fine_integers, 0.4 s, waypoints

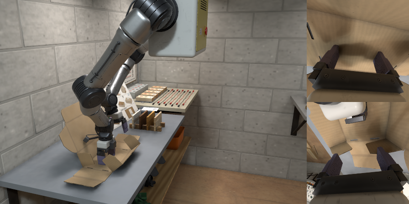R 363 -113 108, -25 0 -97, 97 1 -25, 94. L 359 19 15, 0 0 -100, 2 -100 0, 94. Base. Camera -247 1085 639, 31 -91 -27, -95 -32 -1
36320,-11252,10771,-20796,-21004,2610,9371,35946,1949,1476,-31414,-317,28,9357,0,0,0

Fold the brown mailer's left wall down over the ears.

33201,-11492,9388,-20302,-20687,3261,9400,35836,2012,485,-31416,-259,-1,9400,0,3,2
